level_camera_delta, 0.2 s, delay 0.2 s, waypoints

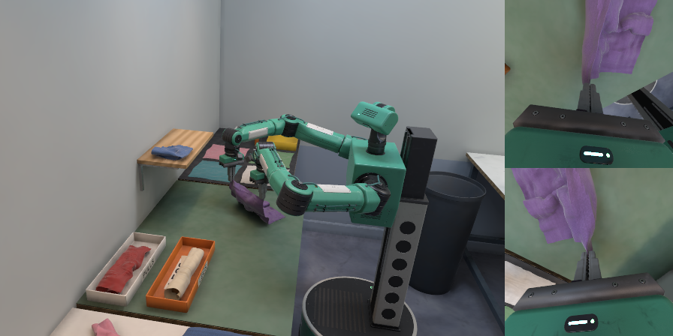R -64 815 1764, 0 100 -1, -82 0 -58, 3. L 78 797 1562, 0 100 1, 82 0 57, 0. Base. Camera 1754, 2 39 92, 100 -5 0

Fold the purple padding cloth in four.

R480518487500501500502 L479519487500501500499 B500500500
